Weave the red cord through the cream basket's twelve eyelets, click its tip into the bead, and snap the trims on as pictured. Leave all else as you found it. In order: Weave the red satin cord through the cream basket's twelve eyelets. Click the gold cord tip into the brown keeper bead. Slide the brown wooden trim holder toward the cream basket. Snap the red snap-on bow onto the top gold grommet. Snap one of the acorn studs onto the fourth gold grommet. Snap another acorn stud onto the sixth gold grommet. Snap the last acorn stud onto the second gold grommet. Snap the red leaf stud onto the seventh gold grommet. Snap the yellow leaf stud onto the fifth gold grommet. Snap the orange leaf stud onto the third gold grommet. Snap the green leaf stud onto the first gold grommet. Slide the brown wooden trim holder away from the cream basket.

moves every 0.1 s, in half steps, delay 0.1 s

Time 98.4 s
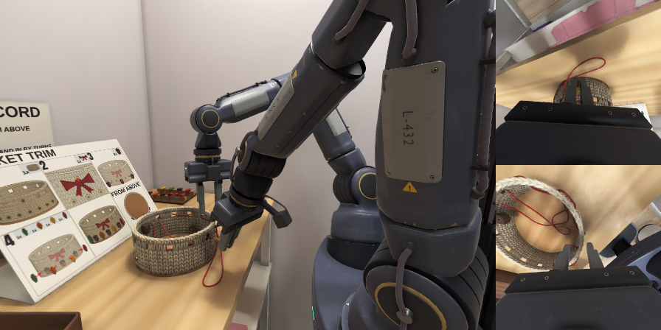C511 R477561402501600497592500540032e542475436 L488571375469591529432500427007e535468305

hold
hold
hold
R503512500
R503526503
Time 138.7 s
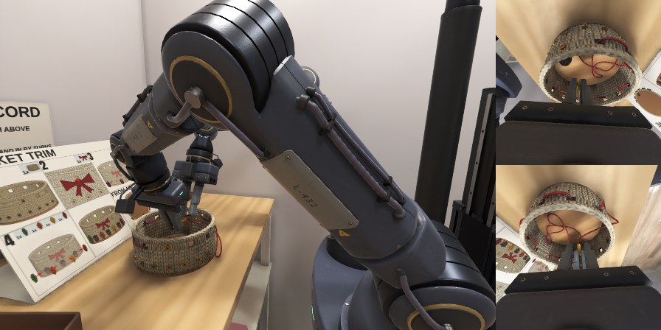C511 R462562397483590461592500461021e540478444 L458567388516591539408500539007e498489308

hold
hold
R500502497
R500508497
R499516496
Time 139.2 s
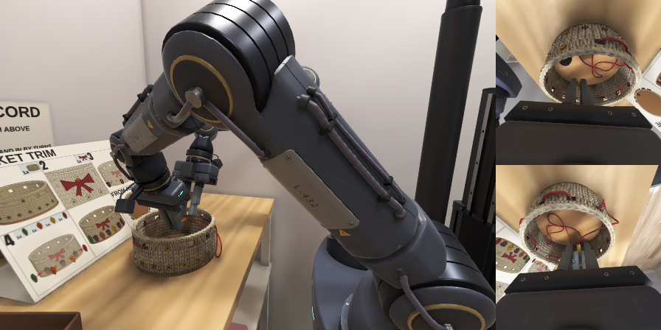C511 R462562396483591461592500461021e540478444 L458567388516591539408500539007e498489308

R500518494
R500518494
R502514496500500500479
hold
R502502499
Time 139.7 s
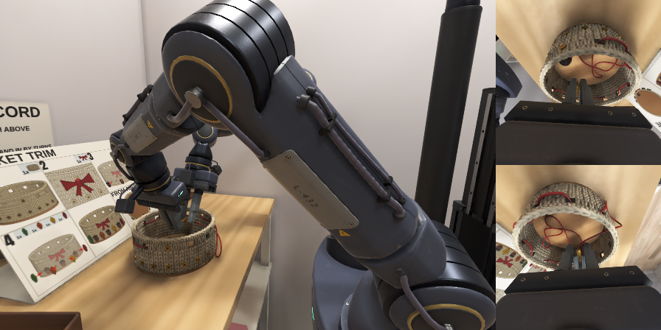C511 R462567395483591461592500461021e538480444 L458567388516591539408500539007e498489308

hold
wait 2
L501500502500500500515
hold
hold
L503498500
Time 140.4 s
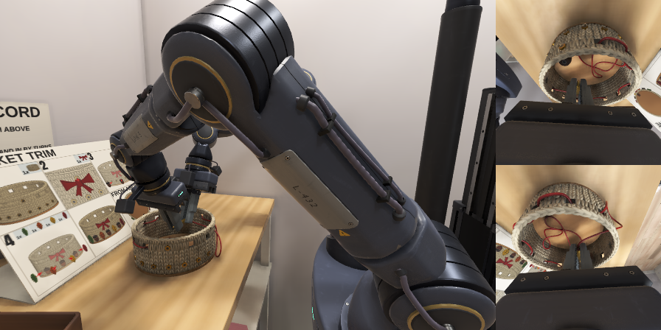C511 R461567395483591461592500461007e537480444 L458567388516591539408500539013e498489308

hold
hold
L502498499
R501500502500496500500 L502488496500496500500
R503504503500490500500 L501476492500492500500
R504506502500484500500 L502472487500486500500
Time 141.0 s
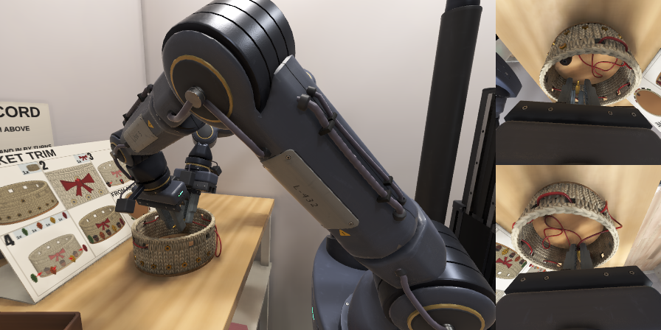C511 R461567395484591461593500463007e537480444 L458565387516591539407500537022e499488308

R504508502500476500500 L504474486500480500500
R503506500500464500500 L516484484500464500500
R502506496500450500500 L531492484500448500500
R502506493500438500500 L547496484500432500500
R504508492500430500500 L557498483500420500497
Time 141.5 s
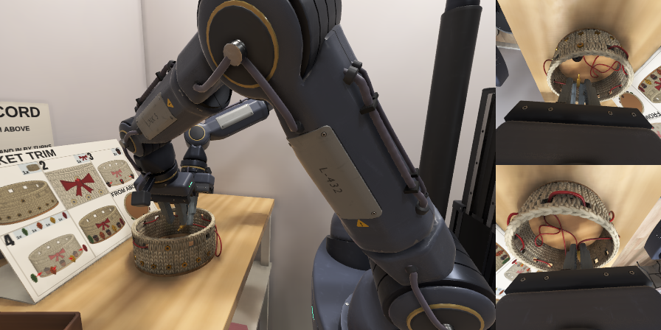C511 R462569395498591458600500495007e529486447 L463561384502591542400500506022e512478304

R504508492500426500500 L561498485500416500500
R502506490500428500500 L558496488500420500500
R502506490500428500500 L555498490500424500500
R502504490500426500500 L548498491500430500500
R502504490500428500500 L537502495500440500500
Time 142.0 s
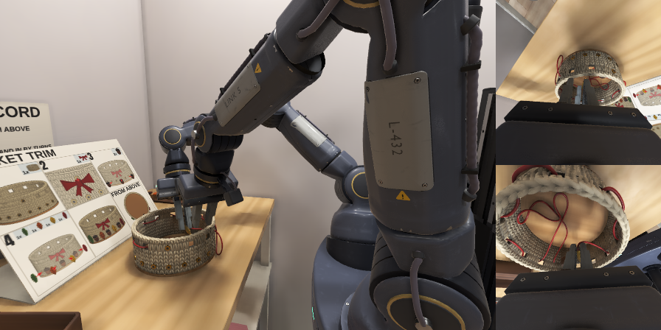C511 R462571393525591466581500558007e516498443 L477561381473590533421500438019e533469305

R502504490500434500500 L527510498502450499500
R502504493500448500500 L518522503500460497500
R502502496500462500500 L514534504499468498500
R503500497500478500500 L511540504500474500500
L508534504500482500500
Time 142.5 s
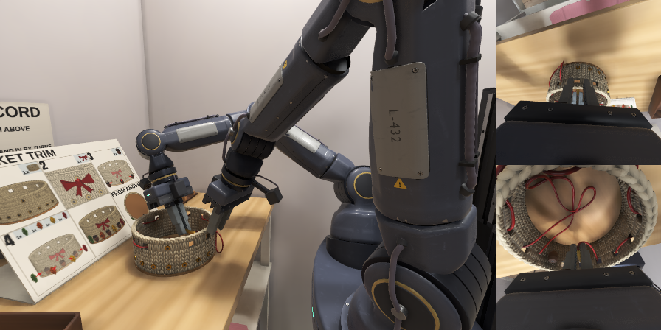C511 R462572391538590481544500590007e509504436 L483566381463591521451500413019e534467313

L505522503500490500500
L504510502
L503502500500498500500
hold
hold
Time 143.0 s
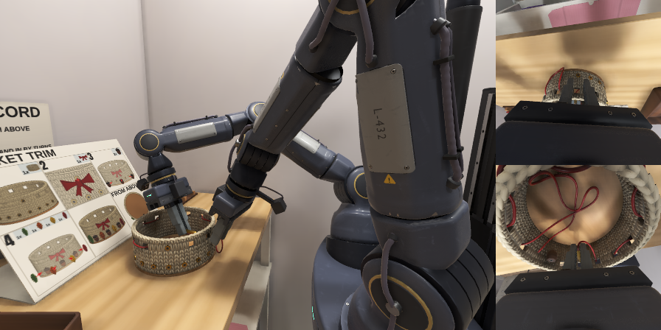C511 R462572391538591482543500590007e509504436 L483571381462591518457500410019e533468316

R507498496 L500500500
R512498492500498500500 L498500501
R518498490 L497500503
R522500489 L494502502
R525498489 L494502502
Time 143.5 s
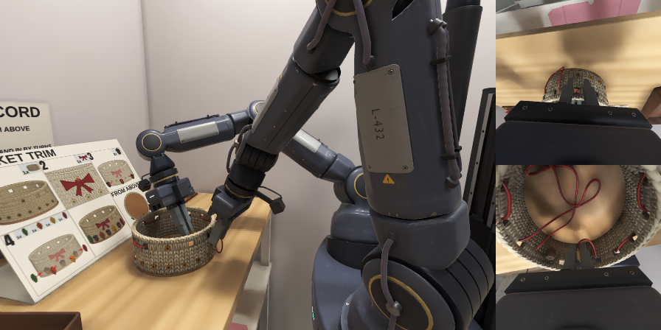C511 R466572389539591482542500591007e510502436 L482571382462591518457500410019e532468317

R527498488 L493502504
R528498487 L494502505
R527500488 L495502504
R523498491 L497502503
R516498494 L498500501500498500481
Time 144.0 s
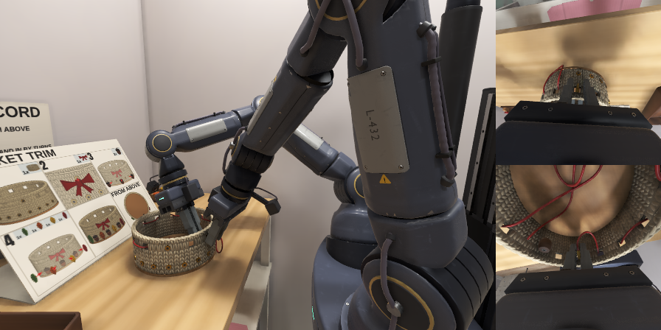C511 R472572386539591482542500591007e513499437 L480572383462591518457500410019e531468319

hold
L500498500
R502498499
hold
hold
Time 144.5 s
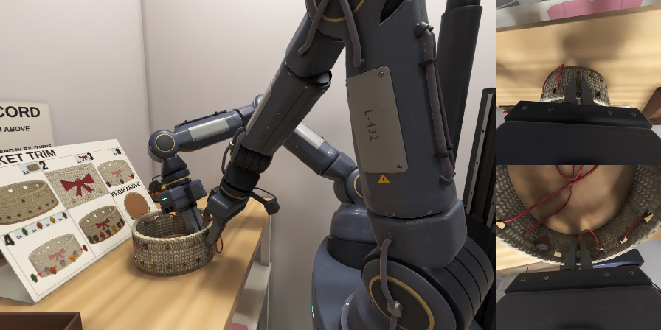C511 R473572386539591482543500591007e514498438 L480572383462591518458500409007e530468319

R503498500500500500510
hold
hold
hold
R502496499 L504500499
R497480500 L513500497
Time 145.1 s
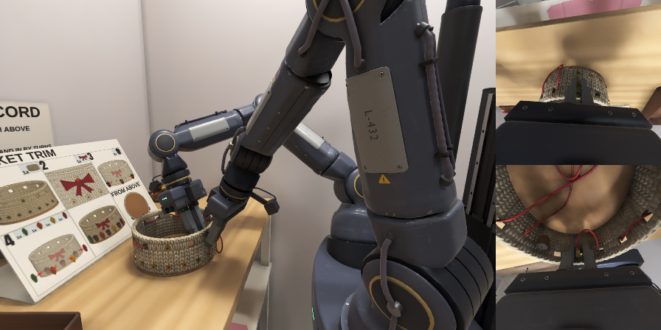C511 R473572386539590482543500591017e514498438 L480572383462591518458500409007e530468319

R491460502 L522498492
R490450506 L532498486
R489452509501502502515 L537500482
R499470517504512507500 L530500483500502500500
R508488528509526514500 L520500486500506500500
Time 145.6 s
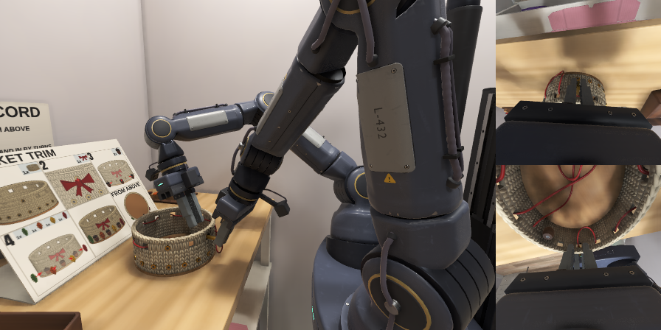C511 R470562388537591482544500590017e517495438 L487572380462591518458500409007e535467315

R517496538515546521500 L509498489500514500500
R523498546522562529500 L505498488500524500500
R527498548529568528500 L504496489500530500500
R525496545531566524500 L504496489500532500500
R518496537527554519500 L502496493500528500500
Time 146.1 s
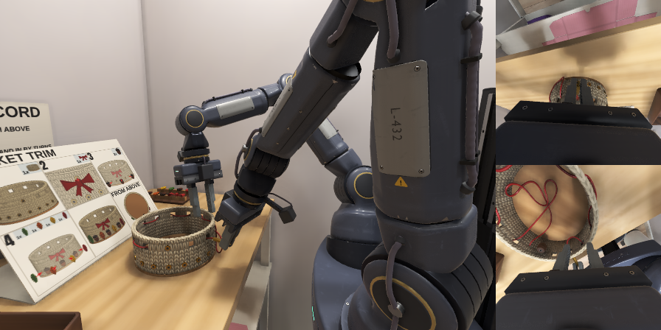C511 R475561399509599489581499558032e537479442 L489572377466591525442500419007e535468308

R513498525520538512500 L502496496500520500500
R509500514511518504500 L502498499
R504500505504506502500
hold
hold
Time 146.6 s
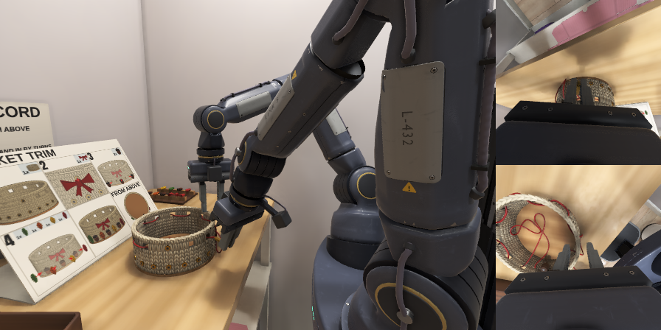C511 R477561403500600500593500537032e541476440 L489571376469591529432500426007e535468306

R502510499 L502498499500502500500
R502524499
R503532500
R503530500500502500468
R503516500
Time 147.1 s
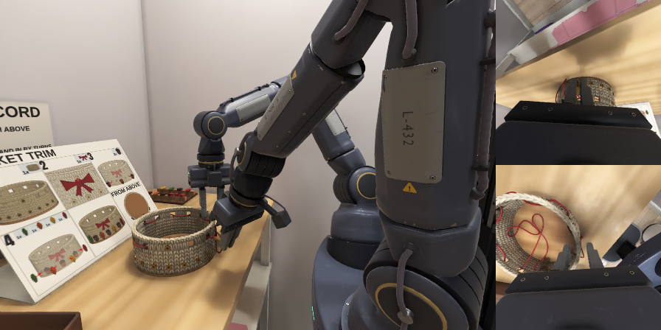C511 R477567403500600500593500537032e539477440 L489571376469591529432500427007e535468306

R503504500500500500500
hold
hold
hold
hold
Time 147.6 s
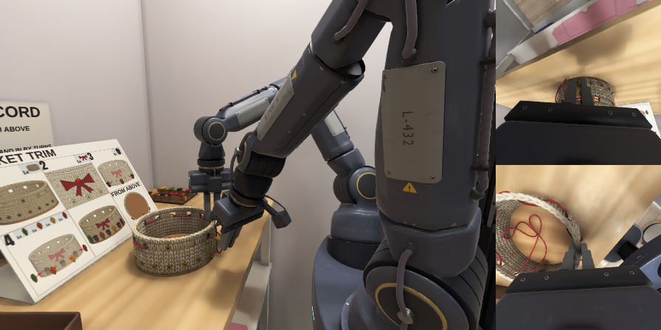C511 R477568403500600500593500537011e539478440 L489571376469591529432500427007e535468306

hold
L503498497
L505496488496506498500
L509490474490514495500
L509478448481524490500
L506468427473532489500
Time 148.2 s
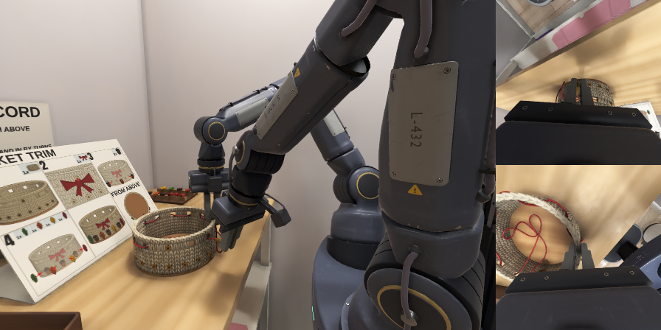C511 R477568403500600500593500537011e539478440 L490569370475594525425498434007e538468301

L495460413471534496500
L481456409471530506500
L471450407469526513500
L469446411472524516500
L471444422475520516500
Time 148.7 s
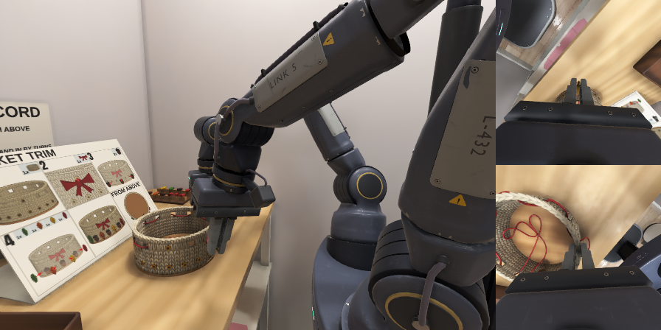C511 R478568403500600500593500537011e539477440 L485557347475597507411480459007e550469291

L476448434479516515500
L484462456485510510500
L490474472492506506500
L497488487
L500494497498500501500
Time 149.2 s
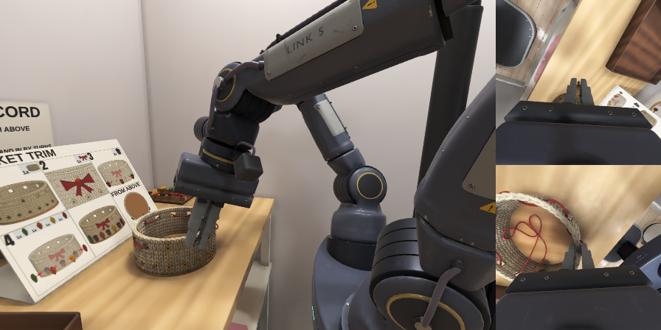C511 R477568403500600500593500537011e539478440 L481549336467595499410468470007e557470288

L503498500
hold
hold
hold
R498498507500492500500 L504500515494494500500
R495498512500482500500 L510500531489488496500
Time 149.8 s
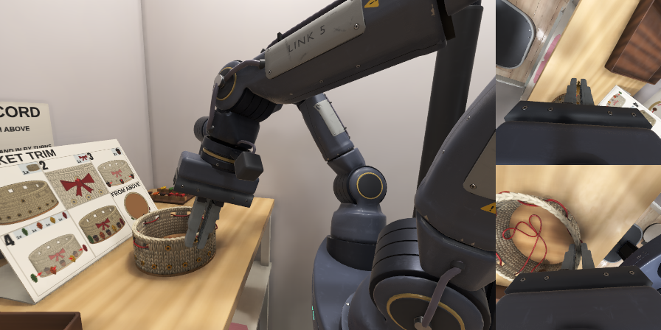C511 R477568403500600500593500537011e539478440 L481548336467595498410468470007e555470288

R490500522500470500500 L516506550489488493500
R485500529500460500500 L520512561494490492500
R479498534500450500500 L521514566498492491500
R470498536500440500500 L521516568501496492500
R464498535500438500500 L521518568504498492500
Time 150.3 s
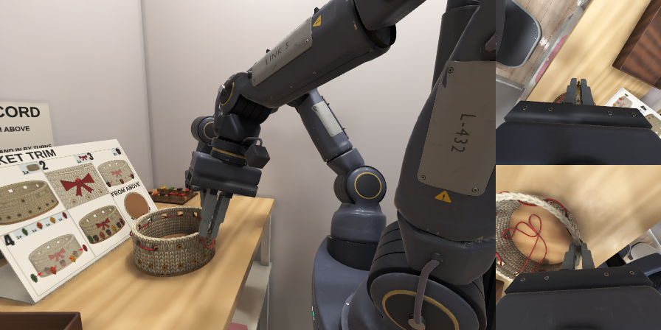C511 R473568410500600500574500567011e537481445 L485551350474596489411472464007e541468298

R462500529500440500500 L523518564505500490500
R466500521500446500500 L522516560511504491500
R469498516500454500500 L521518558514506491500
R477498509500466500500 L519520557515508493500
R483500504500476500513 L520520554518510493500
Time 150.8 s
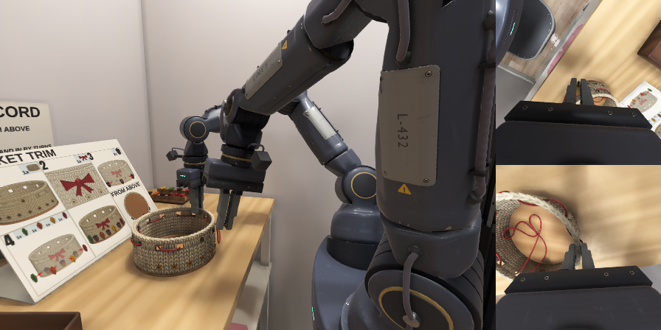C511 R463568417500600500533500594011e531486448 L490556367482598496408482464007e533469306

L519520550522514495500
R500496500500496500510 L517522548523518493500
R503484500 L517522548526520494500
R500468500 L516522547528522492500
R502460499 L514520538529524494500
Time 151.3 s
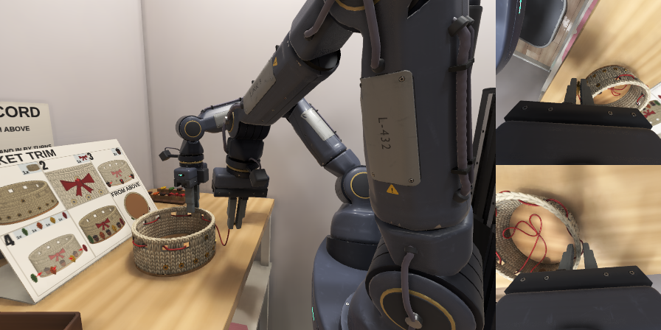C511 R461566417500600500525500597022e531486448 L494562381489598519403493476007e529470307

R503462497500502500500 L512520529527524495500
R510476494499510496500 L507514518527524498500
R522490486498522491500 L504510507523522499500
R540500476494542487500 L501504502516512500500
R555502466491558484500 L501500502506504500500
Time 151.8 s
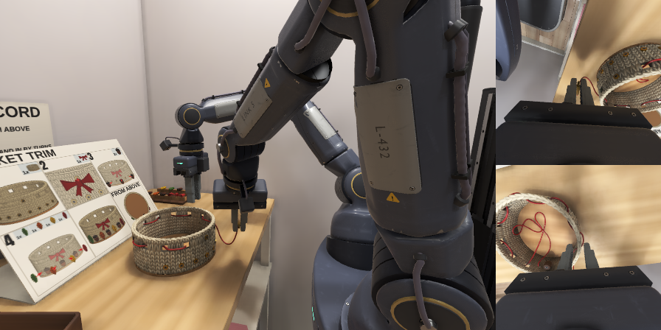C511 R464560415504600498536500593021e533484447 L496567387498591541400500496007e526472302

R567502459486570480500
R573502454483576480500 L502500499
R576504454479582481500
R576502454476582484500
R572502458475576489500
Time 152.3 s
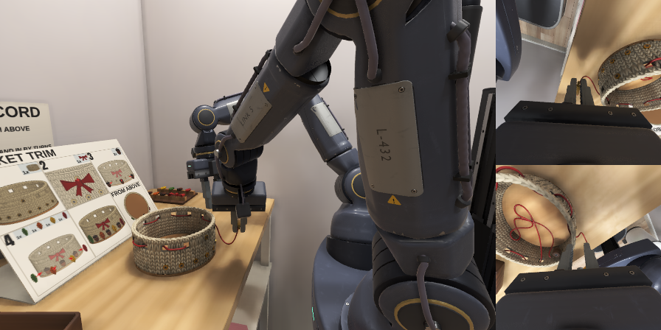C511 R483561404513596477587500549021e545478449 L496567387498591542400500496007e526472302

R563502463478566492500
R546500471483548496500
R531500481489532499500
R515500490494516500500
hold
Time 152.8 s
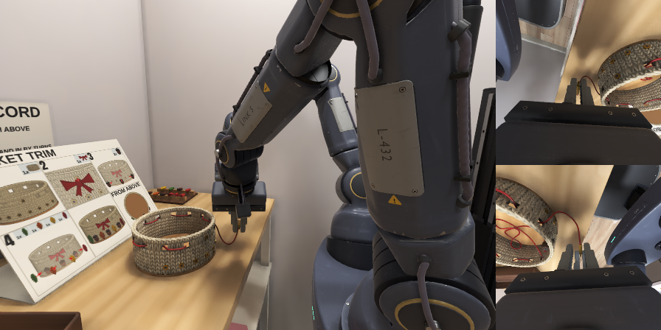C511 R495562396502591458600500504021e558473450 L496567387498591542400500496007e526472303

hold
hold
R503504497
R505510496498500501500
R503516495
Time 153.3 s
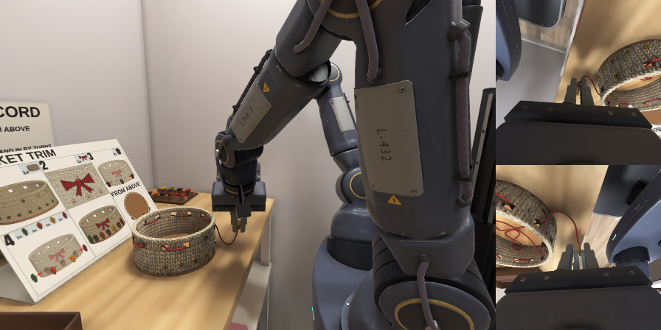C511 R495562396502591458600500504021e558473450 L496567387498591542400500496007e526472303

R503518495
R503518495
R503512495500500500479
R502506496
hold
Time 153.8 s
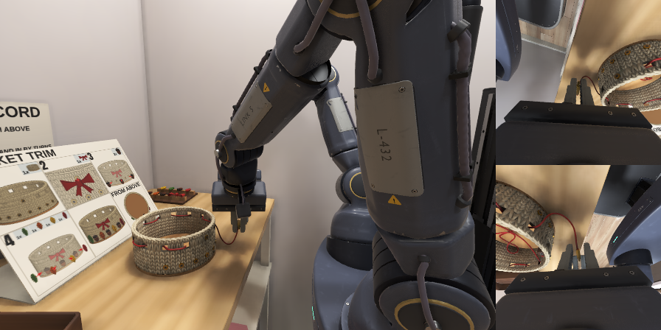C511 R496567395502590457600500504021e555474450 L496567387498591542400500496007e526472302

hold
hold
hold
L502498499500500500515
hold
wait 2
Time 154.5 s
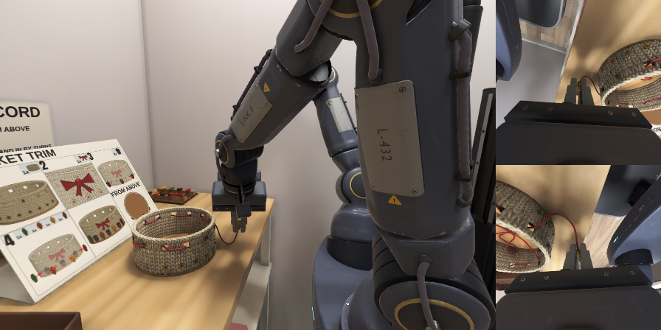C511 R496567395501590457600500504007e555474450 L496567387498591542400500496012e526472302

hold
hold
R501500502 L502496499
R501502502500504500500 L500486494500504500500
R501506502500510500500 L499474490500508500500
R500506500500518500500 L497472490500514500500
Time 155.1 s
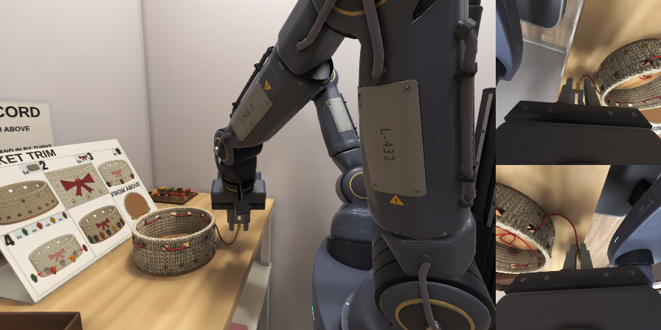C511 R496568395500590457600500500007e556474450 L495564386499591542400500499022e528471301

R500506500500526500500 L493478495500524500500
R500508500500540500500 L480486501500542500500
R500508500500554500500 L467494510500560500500
R500506500500568500500 L453498516500576500500
R500506500501576502500 L446498517500588500492
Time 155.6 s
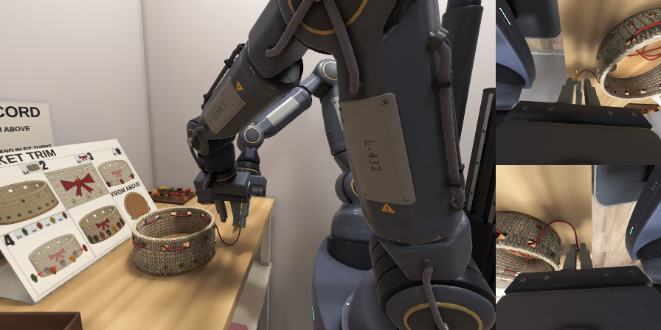C511 R495570395483590461592500460007e562471448 L488561387517591538409500541022e515477302

R499504498501576502500 L447498518500588500500
R500504497500572500500 L453500519500578500500
R502504499500570500500 L459500516501572502500
R502504499500568500500 L465500514501564502500
R502502499500566500500 L472500513500556500500
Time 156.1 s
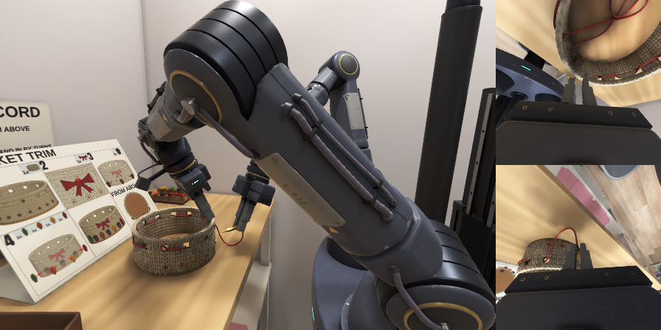C511 R495571395462590480548500412007e567468439 L476561391539590518458500591014e494492315

R500502500500564500500 L482506513498546501500
R500502500500562500500 L488514510498540501500
R502500499500548500500e497494456 L494528508501532502500
R502500499500532500500 L495540507501526502500
R502500499500518500500 L497538505500520500500
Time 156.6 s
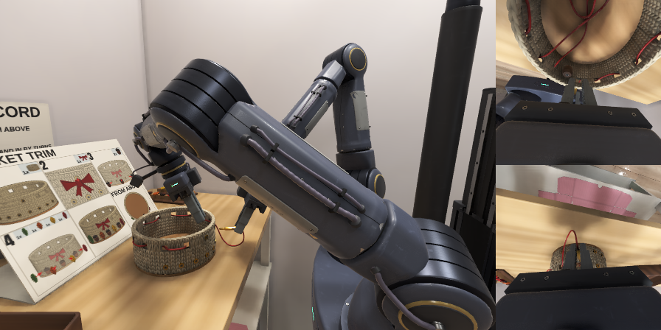C511 R495572395457591499504500400007e567466429 L472567394542591503493500600014e487501326

L497528505500514500500
L500516503
hold
hold
hold
R497500500 L503500500
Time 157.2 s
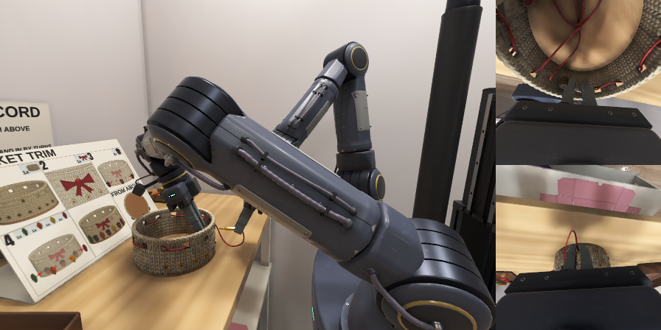C511 R494572395458591500501500400007e567466428 L471571395542591501499500600014e486503328

R490500501 L506500500
R484498500 L507500499
R480498501 L508500501
R477500501 L510502499
R473498499 L511502501
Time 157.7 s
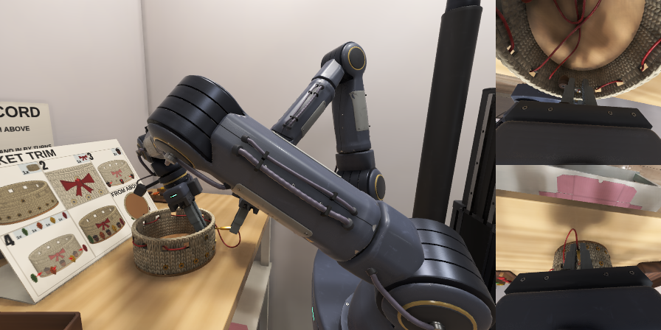C511 R490572395458591500501500400007e563466426 L473571395542591501499500600014e486503327

R472498498 L510502499
R473498499 L510502499
R479500500 L508502501
R487500500 L506500500500500500486
R494498500
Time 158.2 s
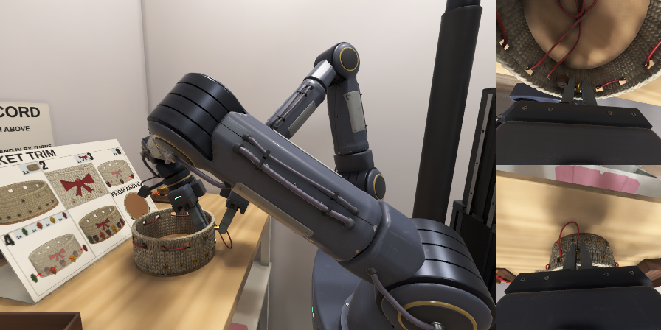C511 R484572395458591500501500400007e559467425 L475572395542591501499500600014e486502327

hold
hold
hold
L502500499
R501498502500500500510
hold
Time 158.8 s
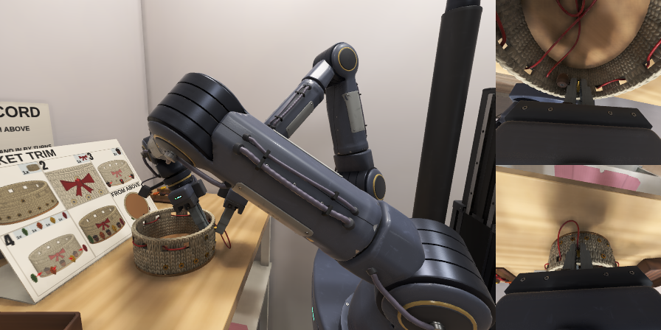C511 R483572395458591500501500400007e559467425 L475572395542591501499500600007e486502327

hold
R502498499
hold
hold
R503496500
R508480501 L493498501
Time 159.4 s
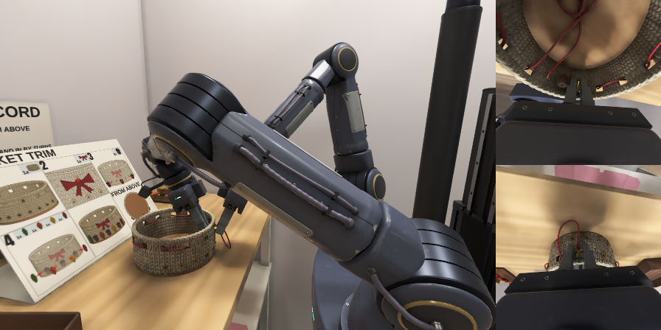C511 R483572395458591500501500400017e559467425 L475572395542591501499500600007e486502327

R514460498 L482498500
R517450499 L470500499
R514454501499500498515 L463500497
R498472513499506493500 L466498497500498500500
R476488528500514484500 L471498496500492500500
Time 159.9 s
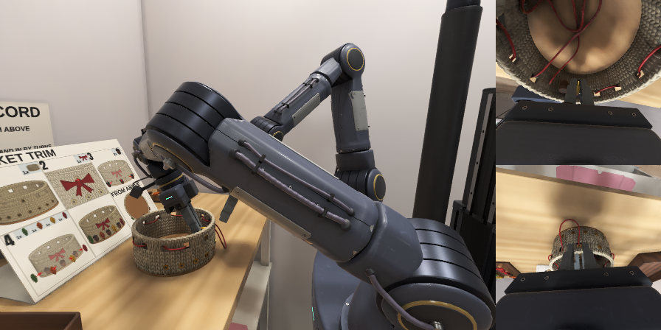C511 R486562395458591499501500400017e566466431 L468572395543590501499500600007e484506329

R453498547498524473500 L472494492498480501500
R437498561496532464500 L477492488500466500500
R432498568493534461500 L481488487501458502500
R433498567492532462500 L483488486501456502500
R446498556493526470500 L488488489500462500500
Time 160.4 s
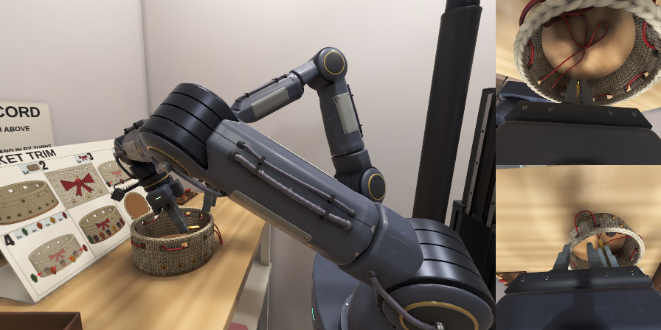C511 R471561410487599503475500403032e545472428 L461570392540591512472500596007e485503323

R466500537493518480500 L494492492500474500500
R483498520497510490500 L499494496500486500500
R495498507
hold
hold
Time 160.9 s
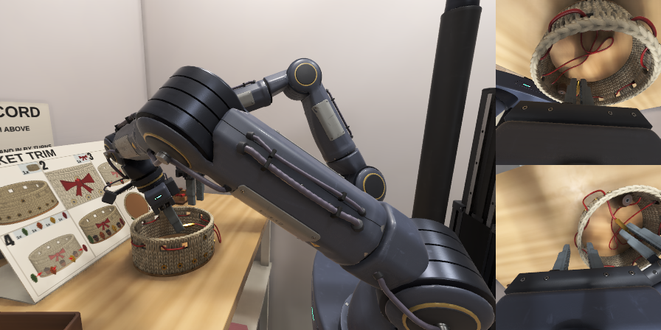C511 R464561417500600500465500406032e537476428 L459569391538591519457500590007e486502320

R500512500
R497526500
R497532500
R497528500500500500468
R500518500 L502498499
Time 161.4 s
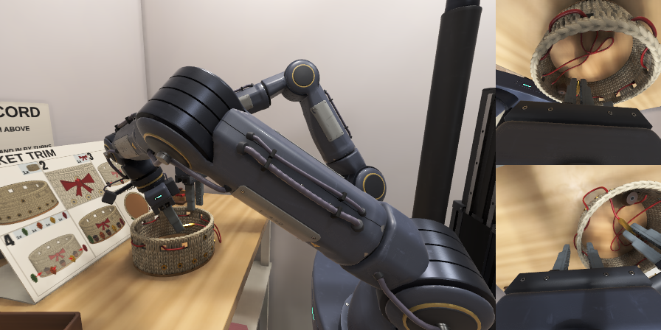C511 R463567417500600500465500406032e534477427 L459569391538591518457500590007e486502320

hold
hold
hold
hold
hold
